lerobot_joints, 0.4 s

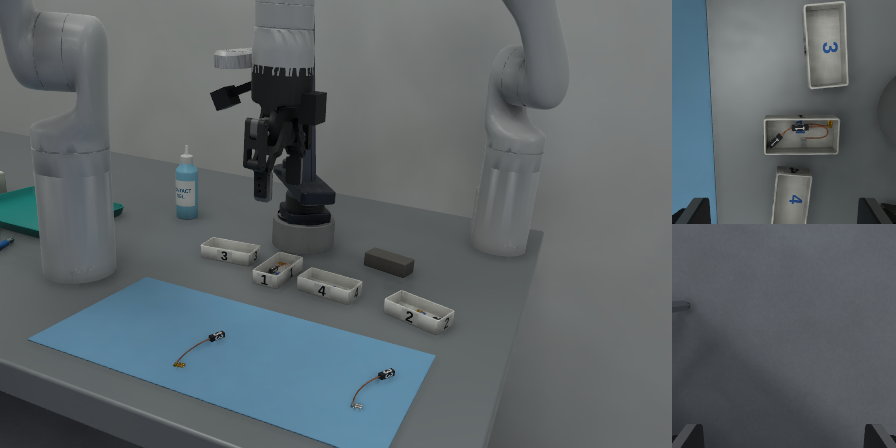R joints -11 30 30 86 -15 68 -137, 486 -569 221, 0 0 -100, 0 -100 0, 85. L joints 75 27 -4 105 1 49 51, 143 -78 144, -2 2 -100, -76 65 3, 80. Camera 867 -252 344, -89 32 -32, 31 95 7
{"right_j1.pos": -10.7, "right_j2.pos": 30.0, "right_j3.pos": 29.7, "right_j4.pos": 86.0, "right_j5.pos": -15.5, "right_j6.pos": 68.1, "right_j7.pos": -137.2, "right_grip.pos": 100, "left_j1.pos": 74.5, "left_j2.pos": 26.7, "left_j3.pos": -4.1, "left_j4.pos": 105.1, "left_j5.pos": 1.0, "left_j6.pos": 49.4, "left_j7.pos": 51.3, "left_grip.pos": 94}

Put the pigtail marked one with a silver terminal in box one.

{"right_j1.pos": -10.7, "right_j2.pos": 30.0, "right_j3.pos": 29.7, "right_j4.pos": 86.0, "right_j5.pos": -15.5, "right_j6.pos": 68.1, "right_j7.pos": -137.2, "right_grip.pos": 100, "left_j1.pos": 74.7, "left_j2.pos": 26.4, "left_j3.pos": -3.6, "left_j4.pos": 105.6, "left_j5.pos": 2.0, "left_j6.pos": 48.0, "left_j7.pos": 50.9, "left_grip.pos": 100}
